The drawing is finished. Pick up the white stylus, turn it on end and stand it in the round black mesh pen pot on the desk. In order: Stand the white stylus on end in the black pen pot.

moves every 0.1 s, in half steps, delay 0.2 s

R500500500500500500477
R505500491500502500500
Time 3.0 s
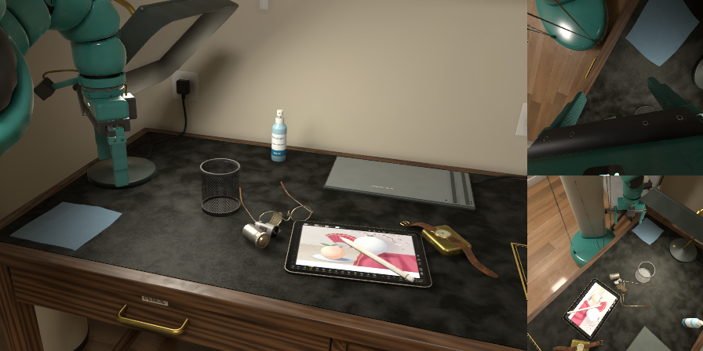C525 R437588436500600500452500588110e413531388

R513500478500506500460
R529504461500514500460
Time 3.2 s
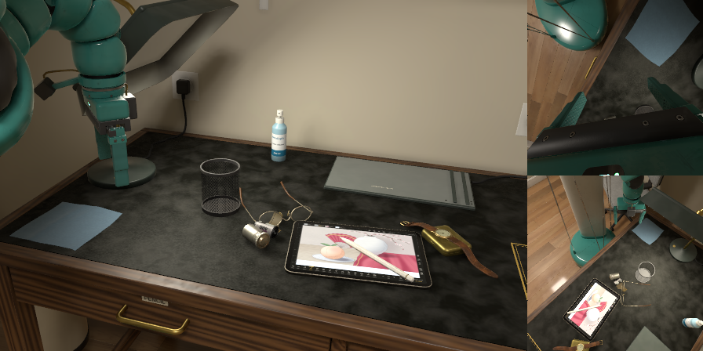C525 R437588436500600500452500588110e414531388

R549506446500524500460
R566506442500530500460
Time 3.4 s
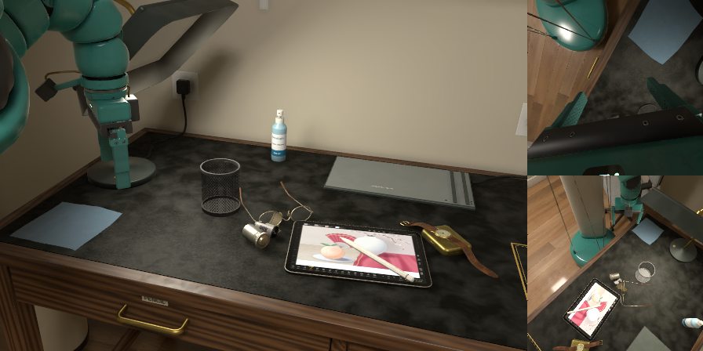C525 R439588433500600500455499589097e413531387

R580504450500532498473
R589506461498532498500
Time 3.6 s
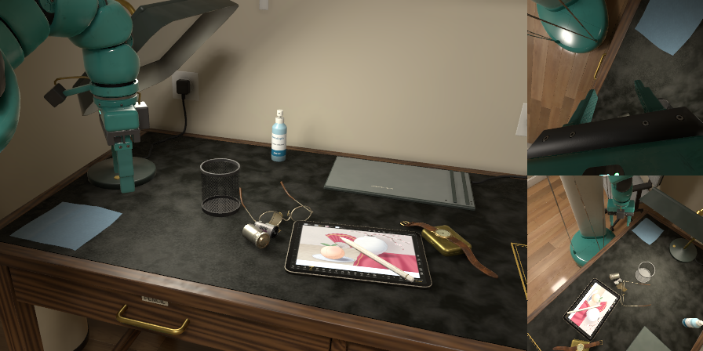C525 R445589427499600501464499593058e413532384

R595508474498532498500
R599506485498534498500
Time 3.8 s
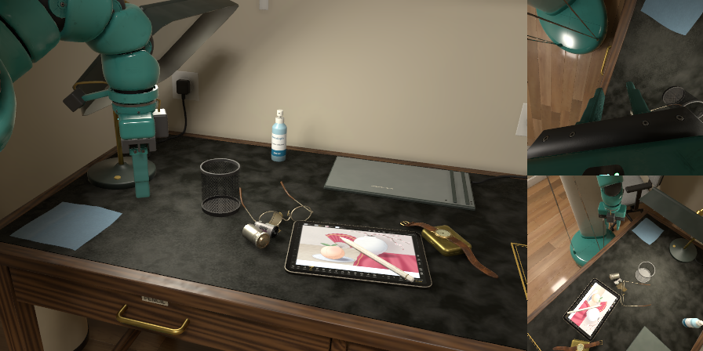C525 R454590422499600501476499597040e415533383

R600506495500534498500
R600506505500532500500
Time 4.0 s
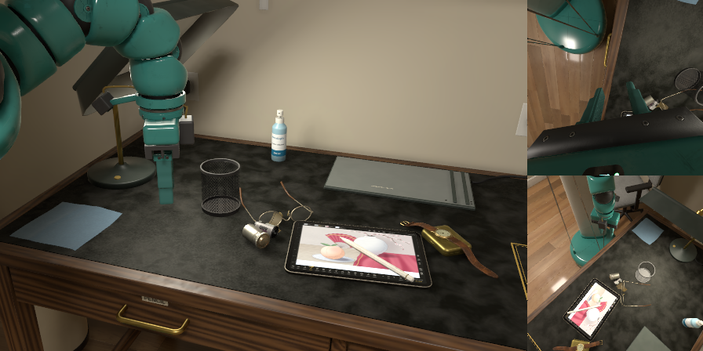C525 R465591419500600500488500599040e422534384

R599504512500532500500
R598502520502532500500
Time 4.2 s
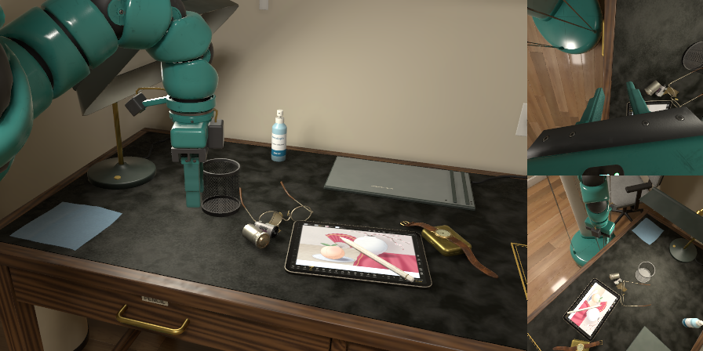C525 R476592419500600500501500600040e430535387

R597502526502530500500
R597502530502530498500
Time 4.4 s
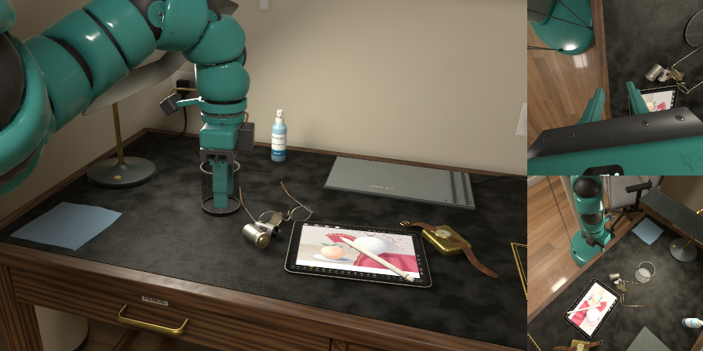C525 R486592421500600499513501599040e441535389

R596504534502532498500
R595504539504532499500
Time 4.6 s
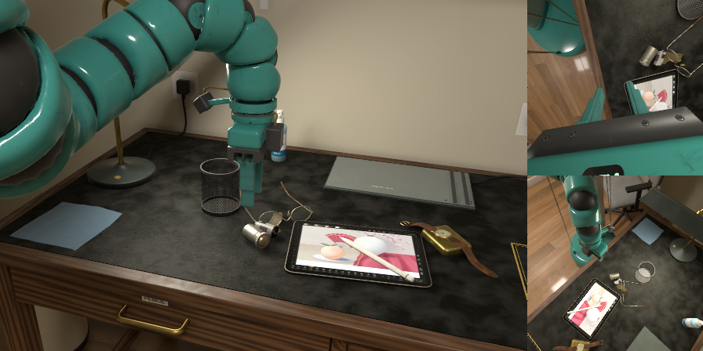C525 R497593424500600499524501597040e452536391

R593502539504532499500
R586502536504532499500
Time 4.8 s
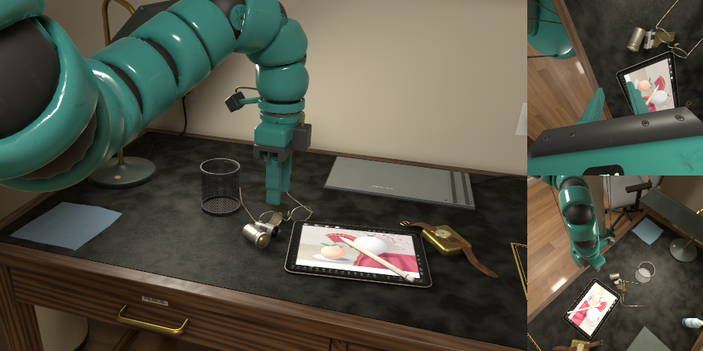C525 R508594428500600498536501593040e464536392

R580502537504532499500
R578502535504532499500
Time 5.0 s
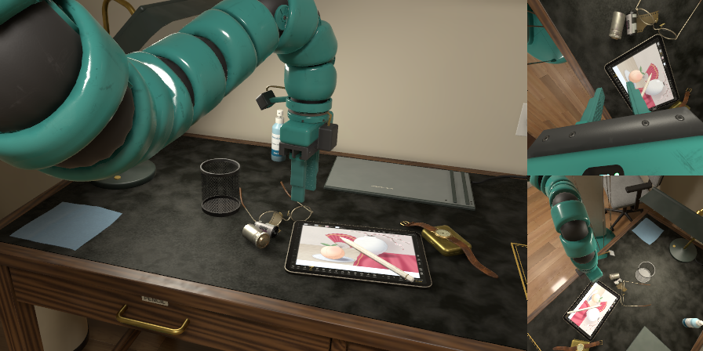C525 R518595431500600498547502588040e478534392

R573504532504534499500
R567502529504534499500
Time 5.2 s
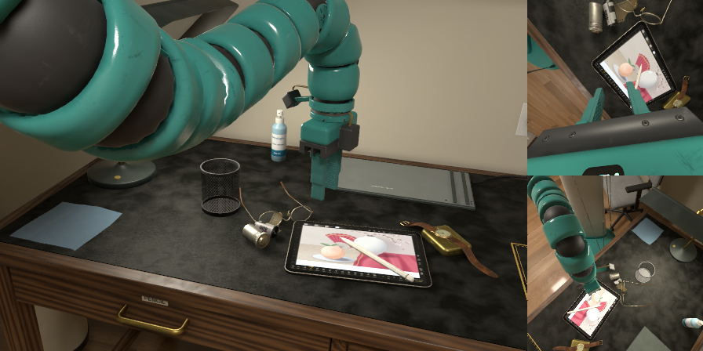C525 R527596435500600498557501582040e491532392

R554498522504530499500
R537496517504524499500
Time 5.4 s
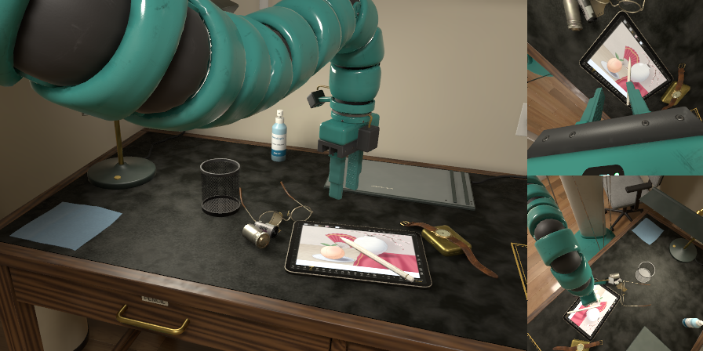C525 R535597438500600498568501574040e503528392

R520496511504516497500
R507494507502510498500
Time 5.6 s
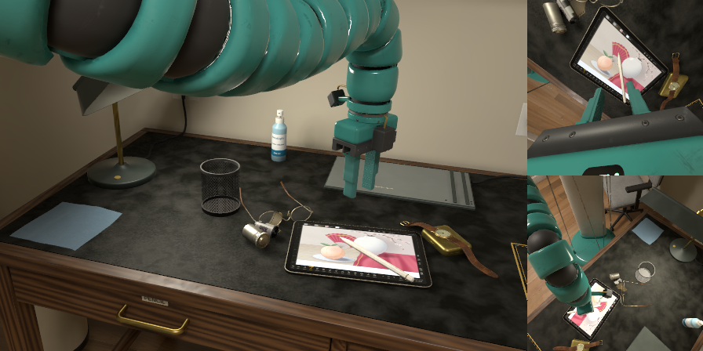C525 R541597439499600499575501566040e511523394

hold
R498498502
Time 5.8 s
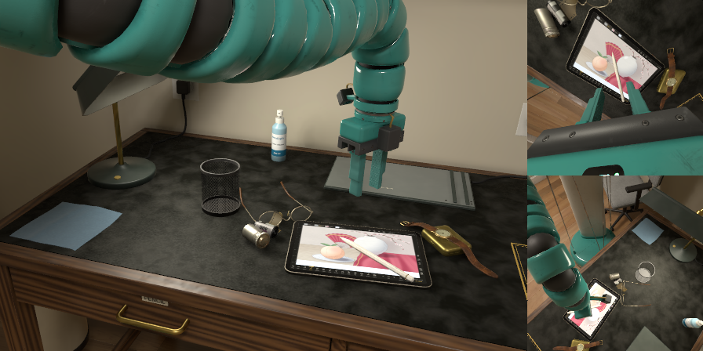C525 R543597440500600500579500562040e514520395

hold
hold
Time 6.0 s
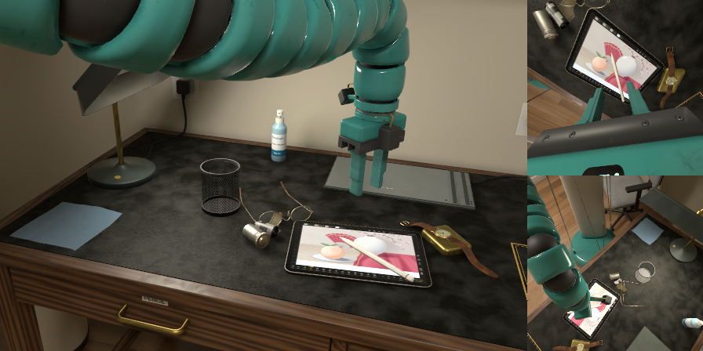C525 R543597440500600500579500561040e514520395

hold
hold
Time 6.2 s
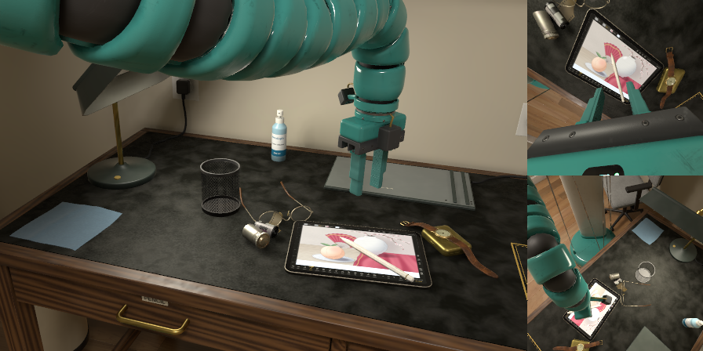C525 R543597440500600500579500561040e514520395

R496498499
hold
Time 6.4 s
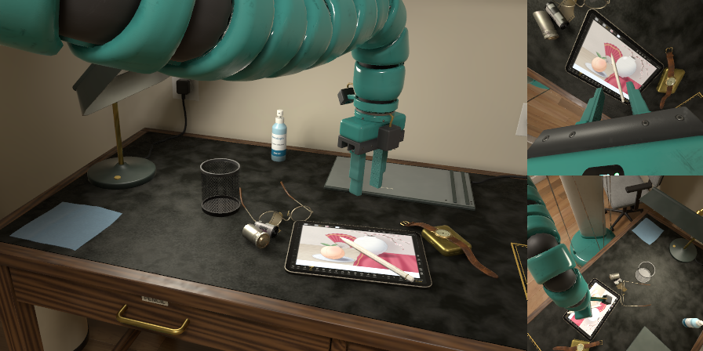C525 R543597441500600500579500561040e514520395

hold
R498498500
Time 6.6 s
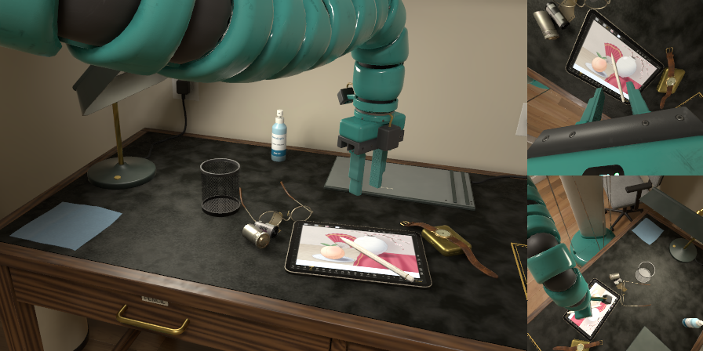C525 R543597440500600500579500561040e513520395

hold
hold
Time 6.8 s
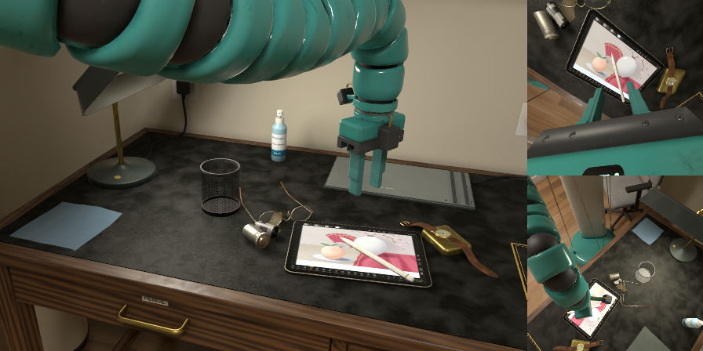C525 R543597440500600500579500561040e513521395

R498508500e502508502
R498522498e502522502
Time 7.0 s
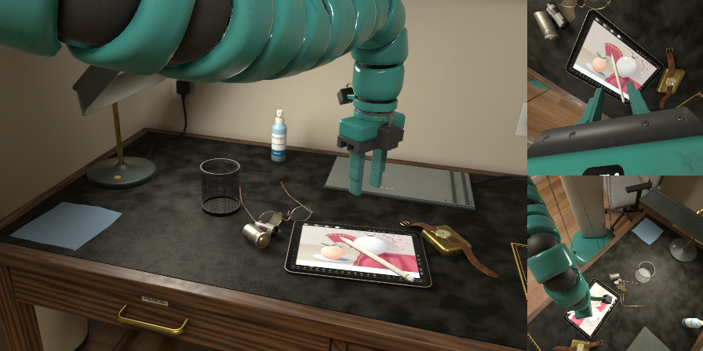C525 R543597441500600500579500561040e513521395

R498538498e502532502
R498546500e505536503
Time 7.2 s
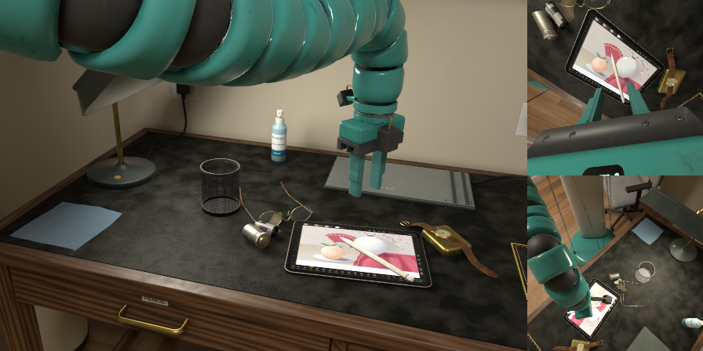C525 R543598441500600500579500561040e513521395

R496546501e504540501
R496542501e502542502
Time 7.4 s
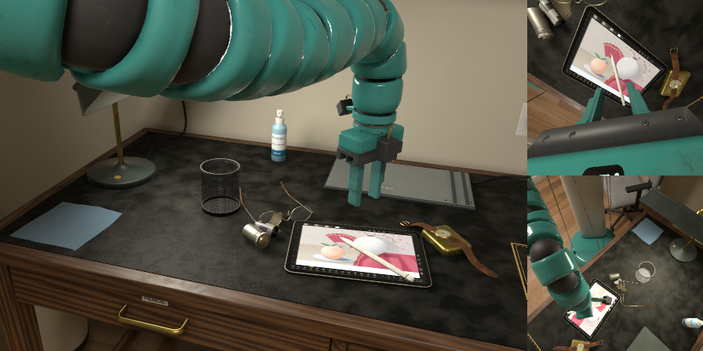C525 R543603440500600500579500561040e513525395

R498540500e502542502
R498534500e502540500
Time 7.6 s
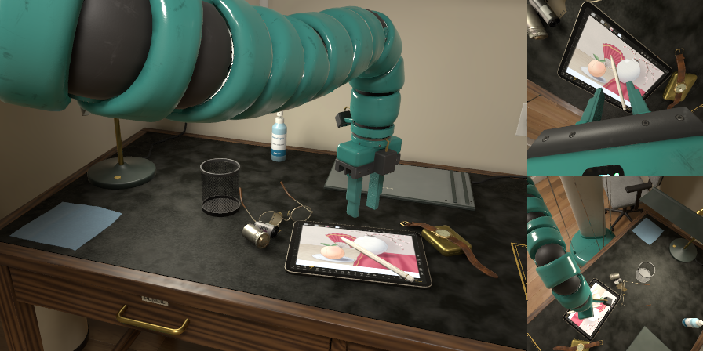C525 R543608440500600500579500561040e514530395

R498518500e500526500
hold
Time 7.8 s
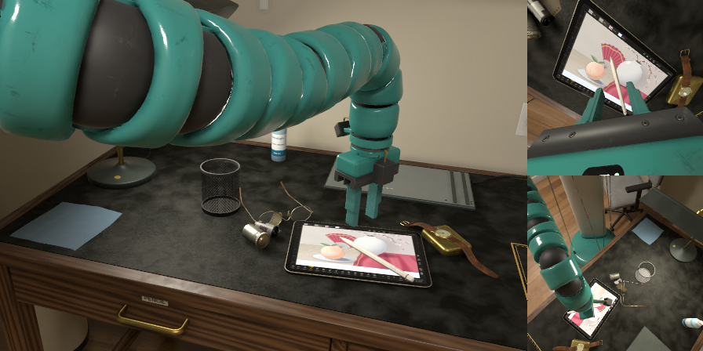C525 R543613441500600500579500561040e514535395

hold
hold
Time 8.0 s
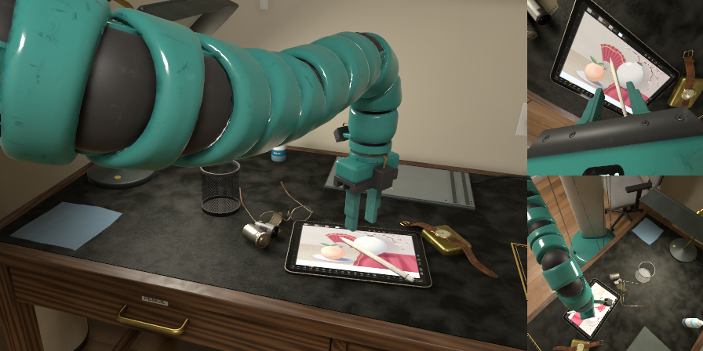C525 R543614441500600500579500561040e513538395

hold
R496510503
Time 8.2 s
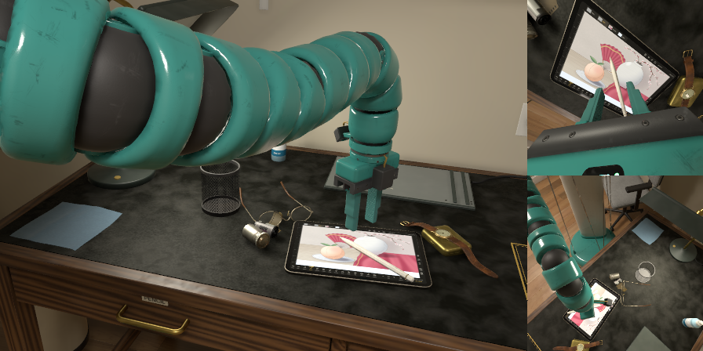C525 R543614441500600500579500561040e513538395

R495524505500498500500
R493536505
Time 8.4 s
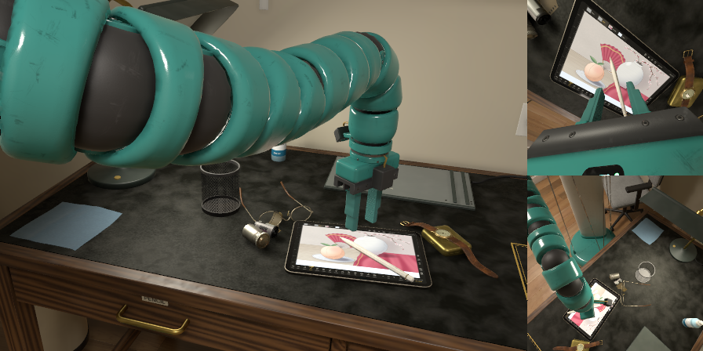C525 R543614441500600500579500561040e513538395

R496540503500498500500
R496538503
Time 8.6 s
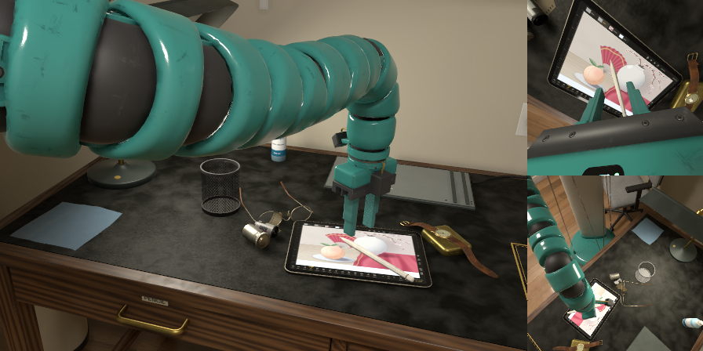C525 R542618441500600500579500562040e514538396

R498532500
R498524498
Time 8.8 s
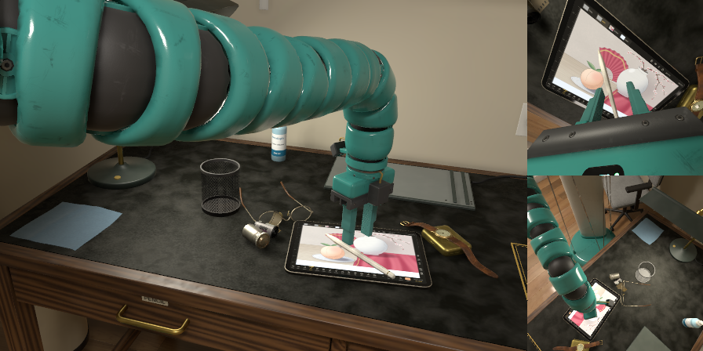C525 R543623442500600500578501562040e514537398

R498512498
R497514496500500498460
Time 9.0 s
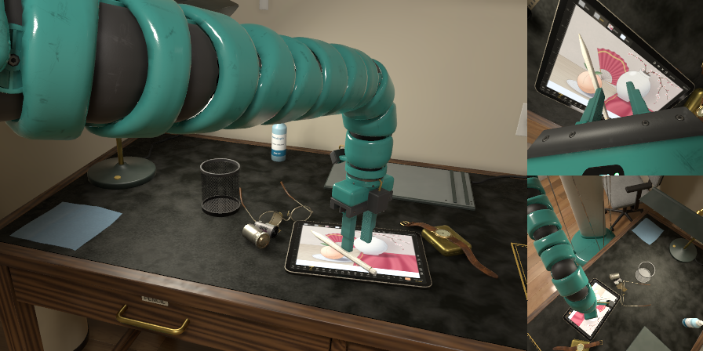C525 R543626442499600500578500562041e514538400

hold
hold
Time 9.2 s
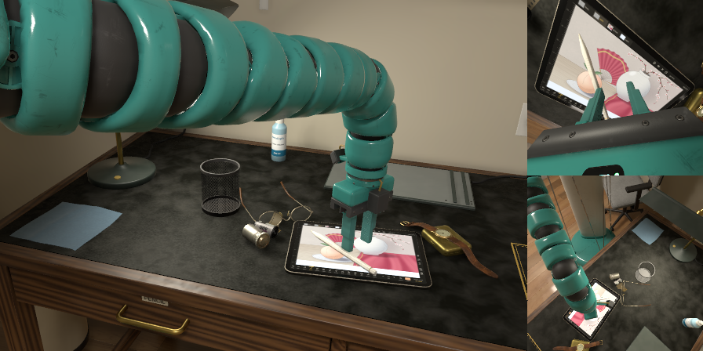C525 R543626442499600500578501562040e513538401

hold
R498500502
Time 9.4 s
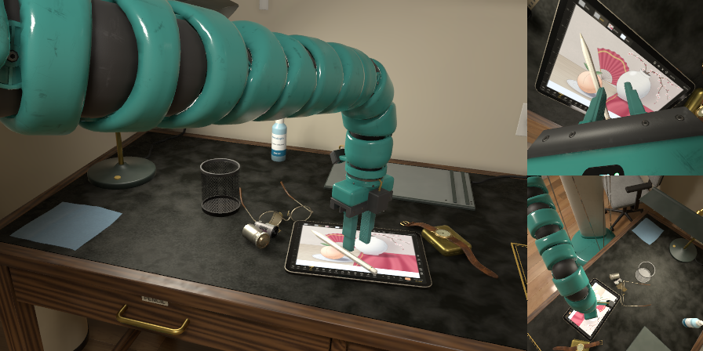C525 R542626441499600499578501562022e513538401

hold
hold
